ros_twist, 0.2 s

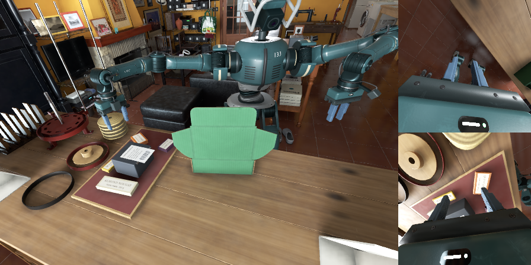R 404 -675 997, 0 -1 -100, -82 57 0, 74. L 440 218 1014, -1 0 -100, 26 -97 0, 32. Base. Camera 1111 -256 1450, -80 -7 -59, -4 100 -6

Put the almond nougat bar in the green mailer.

right_twist: {linear: {x: 0.000, y: 0.000, z: 0.000}, angular: {x: 0.00, y: 0.00, z: 0.00}}
right_gripper: {position: 0.074}
left_twist: {linear: {x: 0.000, y: 0.000, z: 0.000}, angular: {x: 0.00, y: 0.00, z: 0.00}}
left_gripper: {position: 0.032}
cmd_vel: {linear: {x: 0.006, y: -0.165}, angular: {z: 0.43}}
